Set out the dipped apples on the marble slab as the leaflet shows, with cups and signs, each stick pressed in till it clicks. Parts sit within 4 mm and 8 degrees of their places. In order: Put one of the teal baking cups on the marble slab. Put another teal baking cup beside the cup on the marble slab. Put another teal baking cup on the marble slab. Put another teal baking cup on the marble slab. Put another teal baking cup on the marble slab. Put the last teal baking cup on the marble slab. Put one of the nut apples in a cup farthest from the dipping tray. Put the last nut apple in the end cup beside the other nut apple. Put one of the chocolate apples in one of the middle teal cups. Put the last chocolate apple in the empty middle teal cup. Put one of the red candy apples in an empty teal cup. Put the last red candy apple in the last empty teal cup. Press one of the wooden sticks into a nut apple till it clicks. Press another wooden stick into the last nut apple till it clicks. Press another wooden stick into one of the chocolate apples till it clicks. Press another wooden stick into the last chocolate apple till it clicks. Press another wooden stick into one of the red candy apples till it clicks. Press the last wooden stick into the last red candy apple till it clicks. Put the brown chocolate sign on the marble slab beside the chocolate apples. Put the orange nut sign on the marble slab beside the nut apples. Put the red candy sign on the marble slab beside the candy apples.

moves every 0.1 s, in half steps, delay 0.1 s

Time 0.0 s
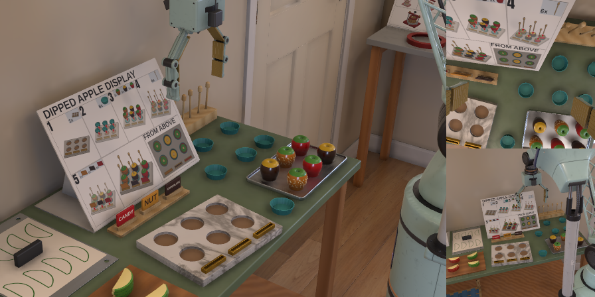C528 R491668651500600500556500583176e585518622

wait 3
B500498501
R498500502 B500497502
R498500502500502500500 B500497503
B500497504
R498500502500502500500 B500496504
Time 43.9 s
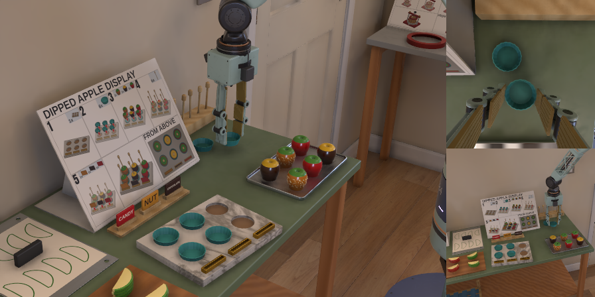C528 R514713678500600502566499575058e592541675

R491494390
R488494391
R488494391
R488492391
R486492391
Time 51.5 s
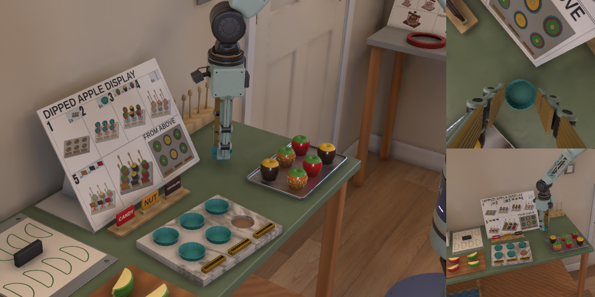C528 R509713657499600502485498599058e591542662

R519492390
R517490389
R517492389
R516492387
R516494387
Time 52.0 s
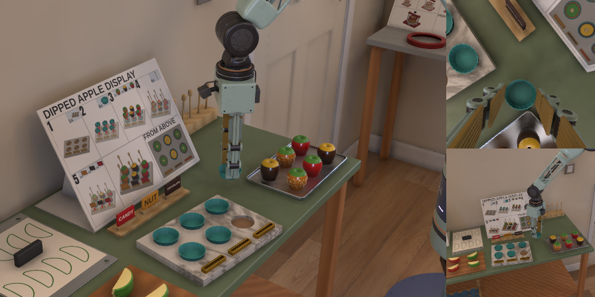C528 R514711628499600502485498599058e595542646

R515494389
R517498389
R517500391
R514504397
R511510419
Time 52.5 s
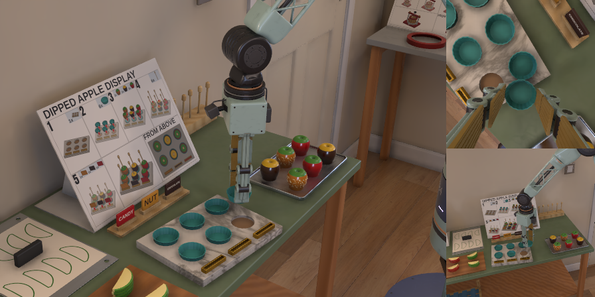C528 R519710599500600502485498599058e597544630

R507518446
R503514474
R500504492
hold
hold
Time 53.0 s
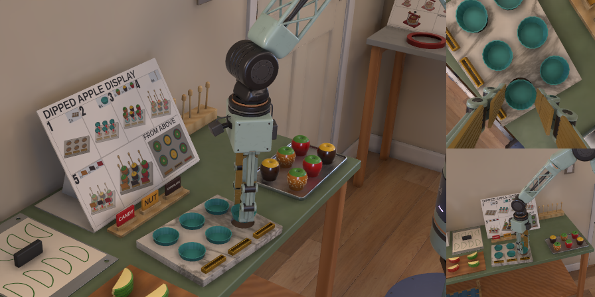C528 R520712589500600500485500599058e597546626

hold
hold
R500510500
R500518500
R498522500
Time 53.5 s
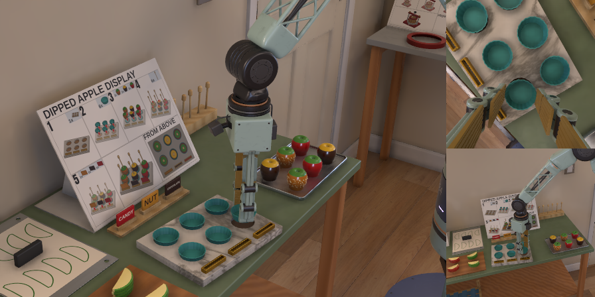C528 R520714589500600500485500599058e596547626

R500520500
R500516500
R500512500500500500510
hold
hold
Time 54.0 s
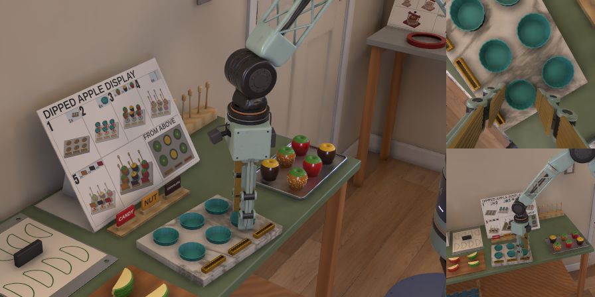C528 R520718589500600500485500599059e594549625

hold
hold
hold
R506476509500508500500
R514452519500516500500
R529442537500526500500
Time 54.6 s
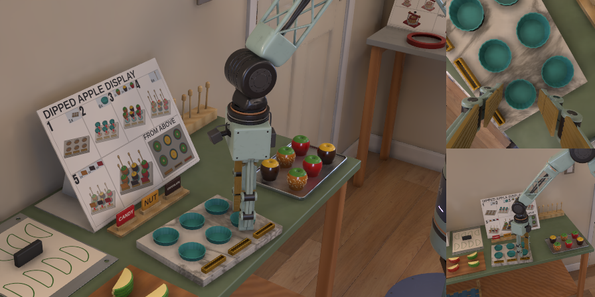C528 R521715590500600500489500599068e597545627

R539456549500532500500
R545468559500536500500
R548476561500538498500
R550486564500538498500
R549490566503538497500
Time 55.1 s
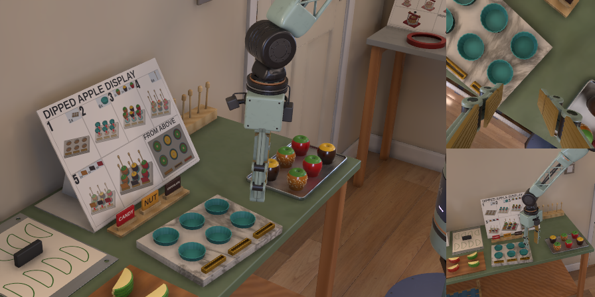C528 R533705606499600499524502597068e609534638

R549492566503538497500
R549496566503538497500
R551496566502536498500
R552498564503536497500
R551500566503534497500
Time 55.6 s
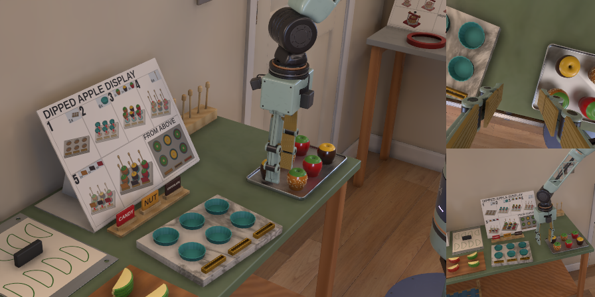C528 R545704622499600499553502585068e617527647

R550504564503528497500
R542508554502516498500
R531512539
R516510522
hold
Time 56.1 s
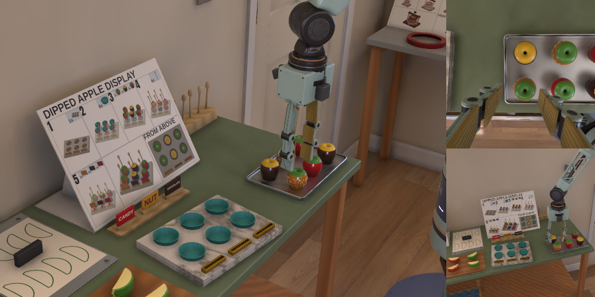C528 R556705635499600499566501575068e621523654

hold
hold
R500516498
R500532500
R500540500
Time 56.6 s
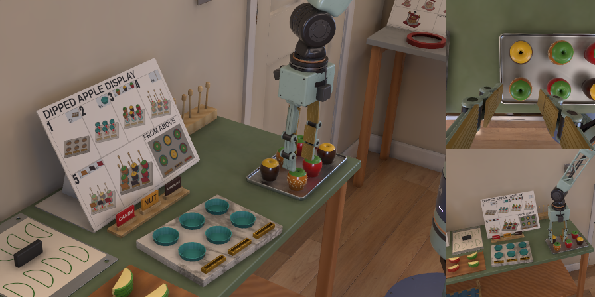C528 R556708635500600500566500575068e618525652

R500538500
R500530500
R500520500500500500476
R502510500
R500506500
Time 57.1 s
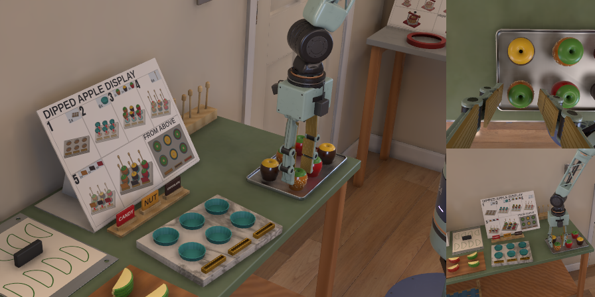C528 R556715636500600500566500575068e613529651

hold
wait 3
R500500500500500500492
hold
hold
R483484486
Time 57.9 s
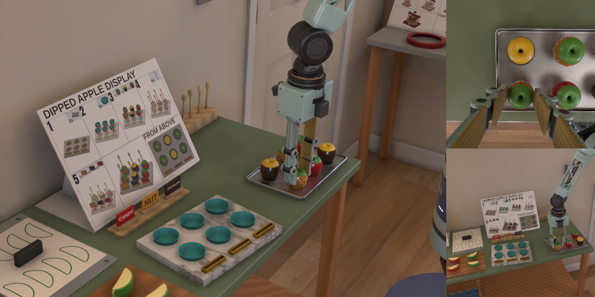C528 R556716635500600500566500575050e612529651

R464468470
R443466451
R425478437
R415486431
R413490428
